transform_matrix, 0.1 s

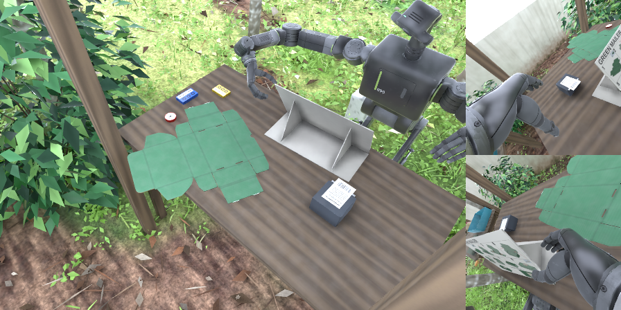R 439 -392 982, -30 89 -35, 88 12 -46, 57, tips 15 11 124, 21 83 125, 4 83 125, -12 84 122, -27 86 109. L 437 301 1136, 13 -22 -97, -88 41 -21, 96, tips 15 12 123, 21 -106 124, 4 -106 125, -13 -107 122, -28 -104 102. Base. Camera 1350 288 1898, -45 -45 -77, -70 71 -1
right matrix: 0.362 0.882 -0.303 0.439 0.446 0.122 0.887 -0.392 0.819 -0.456 -0.349 0.982; gripper: 0.057; thumb: 0.015 0.011 0.124; index: 0.021 0.083 0.125; middle: 0.004 0.083 0.125; ring: -0.012 0.084 0.122; little: -0.027 0.086 0.109
left matrix: -0.447 -0.885 0.132 0.437 -0.884 0.414 -0.219 0.301 0.139 -0.214 -0.967 1.136; gripper: 0.096; thumb: 0.015 0.012 0.123; index: 0.021 -0.106 0.124; middle: 0.004 -0.106 0.125; ring: -0.013 -0.107 0.122; little: -0.028 -0.104 0.102
base: 0.000 0.000 0.000

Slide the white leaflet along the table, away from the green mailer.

right matrix: 0.441 0.859 -0.260 0.440 0.387 0.079 0.919 -0.384 0.810 -0.506 -0.298 0.986; thumb: 0.015 0.010 0.124; middle: 0.004 0.084 0.125; ring: -0.012 0.085 0.122
left matrix: -0.447 -0.885 0.132 0.437 -0.884 0.414 -0.219 0.301 0.139 -0.215 -0.967 1.136
